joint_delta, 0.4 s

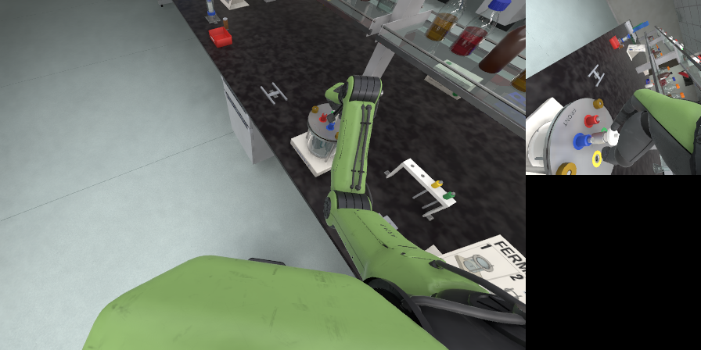R joints 36 0 89 -81 -38, 672 -179 1100, 23 -37 -90, 87 49 2, 17, tips 15 24 124, 15 70 125, 7 43 74, -10 40 66. Torso joints 851. Base. Camera 115 8 1589, 48 6 -87, 13 -99 0

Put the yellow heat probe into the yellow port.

R493532530469551504t500497500i500503500m500500500r500500500 B500500500
